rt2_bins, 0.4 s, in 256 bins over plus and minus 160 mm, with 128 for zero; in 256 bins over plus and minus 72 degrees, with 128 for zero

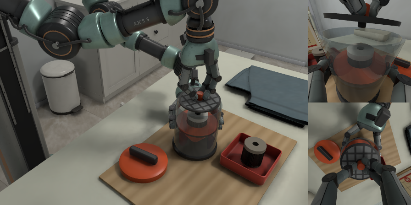R 645 -95 990, 6 6 -100, 72 69 9, 8, tips 0 -13 145, 12 12 146, -12 12 146. L 643 -81 886, 34 -90 -26, -93 -36 0, 111, tips 0 64 146, 12 -64 147, -12 -64 147. Base. Camera 724 -689 1372, -26 78 -57, 95 31 0

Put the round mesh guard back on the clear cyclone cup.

0 128 131 109 124 132 130 255 128 128 128 128 128 128 128 128 128 128 128 128 128 128 128 62 128 128 128 128 128 128 128 128 128 128 128 128
